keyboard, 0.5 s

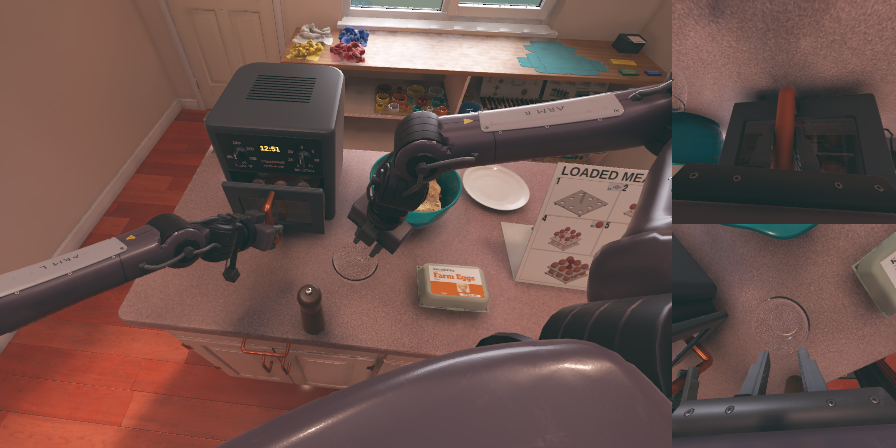R 65 534 348, -17 98 13, 75 21 -63, 34. L -156 591 437, 29 70 65, -92 1 40, 22. Base. Head -23 53. Camera 692, 0 80 60, 100 0 0

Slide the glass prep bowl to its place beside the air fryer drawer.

R> d36 f56 s11 i2 q4 j1 L> d5 w32 x22
